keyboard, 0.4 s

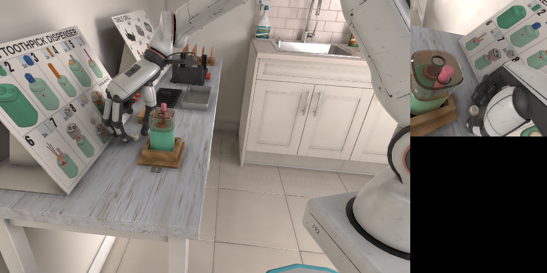R -174 363 669, 0 100 0, -81 0 -58, 36, tips 21 37 177, 34 95 178, 9 95 178, -15 57 94, -31 55 85. Camera 1208, 3 48 88, 100 -6 0

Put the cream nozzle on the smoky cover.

> f1 x5 thumb 0 4 -1 index 0 -3 -1 middle 0 -4 -1
